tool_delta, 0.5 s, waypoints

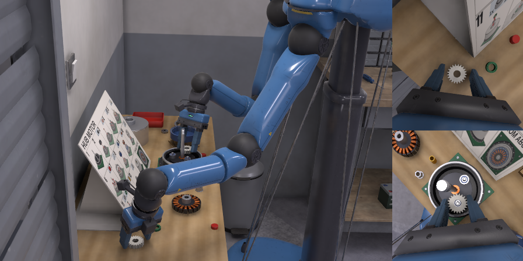R -4 759 1565, -19 93 -32, -85 0 53, 44. L -134 818 1120, -22 93 30, 80 0 59, 60. Base. Camera 838, 1 41 91, 100 -3 0

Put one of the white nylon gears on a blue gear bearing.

R497500508500500500491 L498500504 B500500500
